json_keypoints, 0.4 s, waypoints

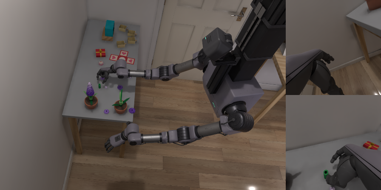R 657 -492 829, 39 32 -86, 53 -84 -7, 23, tips 15 20 124, 23 73 126, 5 44 74, -11 40 66, -27 38 59. L 623 -3 734, 0 0 -100, -100 0 0, 96, tips 15 12 123, 26 -105 124, 5 -106 125, -16 -106 122, -40 -102 103. Base. Camera 766 695 2296, -22 -55 -80, -97 21 11
{"right": {"points": [610.0, -530.4, 933.0, 645.1, -474.0, 830.8, 668.1, -510.3, 827.6], "thumb": [15.0, 20.1, 124.1], "index": [22.8, 72.6, 125.6], "middle": [5.0, 43.6, 74.2], "ring": [-11.3, 40.2, 65.7], "little": [-27.1, 37.8, 59.2]}, "left": {"points": [622.6, -3.0, 853.9, 564.6, -3.0, 733.9, 680.6, -3.0, 733.9], "thumb": [15.0, 12.0, 123.1], "index": [25.9, -105.4, 124.4], "middle": [5.0, -106.2, 125.3], "ring": [-16.1, -106.3, 121.7], "little": [-39.7, -102.0, 103.2]}, "base": [0.0, 0.0, 0.000]}

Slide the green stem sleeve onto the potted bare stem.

{"right": {"points": [620.1, -518.5, 901.5, 657.7, -466.1, 798.9, 675.5, -494.3, 796.5], "thumb": [15.0, 25.4, 124.1], "index": [22.5, 64.4, 125.6], "middle": [5.0, 43.6, 74.3], "ring": [-11.5, 40.2, 65.3], "little": [-27.5, 38.2, 58.6]}, "left": {"points": [622.6, -2.4, 854.0, 564.6, -2.3, 733.9, 680.6, -2.4, 734.0]}, "base": [0.1, -0.1, 0.000]}
